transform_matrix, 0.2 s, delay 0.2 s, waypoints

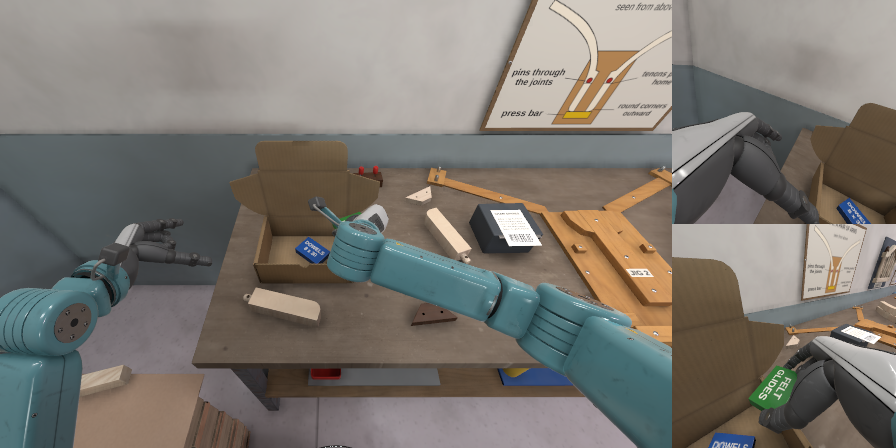R 557 -33 917, 53 37 -76, 58 -82 1, 43, tips 15 8 124, 15 89 125, 6 44 63. L 461 260 981, 55 -61 -58, -74 -67 0, 72, tips 15 12 123, 16 -106 124, 6 -44 75. Base. Head 0 48. Camera 140 0 1383, 67 0 -74, 0 -100 0
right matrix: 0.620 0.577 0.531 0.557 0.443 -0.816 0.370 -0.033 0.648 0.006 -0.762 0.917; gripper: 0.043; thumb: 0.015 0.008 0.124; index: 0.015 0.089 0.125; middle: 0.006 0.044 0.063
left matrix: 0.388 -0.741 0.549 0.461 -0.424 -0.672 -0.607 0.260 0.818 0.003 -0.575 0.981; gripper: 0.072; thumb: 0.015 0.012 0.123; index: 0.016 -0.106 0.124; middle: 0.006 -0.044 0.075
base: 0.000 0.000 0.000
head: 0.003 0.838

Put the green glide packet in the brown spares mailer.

right matrix: 0.632 0.613 0.475 0.565 0.492 -0.790 0.365 0.053 0.598 0.003 -0.801 0.908; gripper: 0.029; thumb: 0.015 0.022 0.123; index: 0.016 0.075 0.126
left matrix: 0.380 -0.742 0.553 0.462 -0.425 -0.671 -0.608 0.260 0.821 -0.004 -0.570 0.981; gripper: 0.071; middle: 0.006 -0.043 0.075
head: 0.006 0.843
